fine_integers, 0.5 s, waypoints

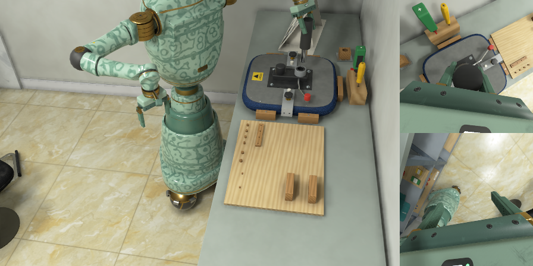R 359 -407 202, -1 0 -100, 0 -100 0, 110. L 446 389 326, 47 -1 -88, 0 -100 1, 46. Base. Camera 1639 -1099 1367, -61 43 -66, 62 78 -6
35891,-40692,20202,-31414,-48,120,11000,44632,38905,32584,30422,-35,7549,4568,0,0,0

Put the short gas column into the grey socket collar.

35838,-40700,20217,-31407,-48,108,11000,44731,36591,31789,30271,-856,7763,3556,4,-7,0
